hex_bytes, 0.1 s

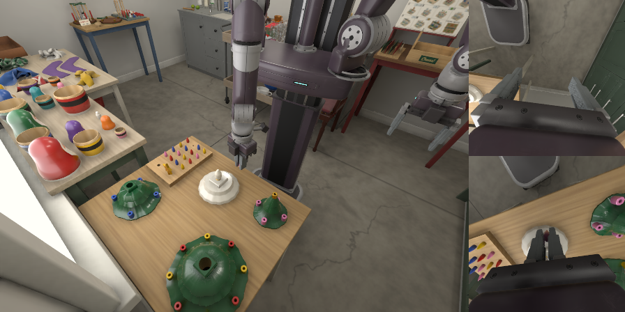R 30 559 526, 0 100 0, 66 0 -75, 12. L 513 378 466, -1 100 1, 77 1 -64, 94. Base. Camera 1429, 1 70 71, 100 -1 0

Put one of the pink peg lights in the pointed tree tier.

82392F8127F67F878BE6C800800800800800800000800800800
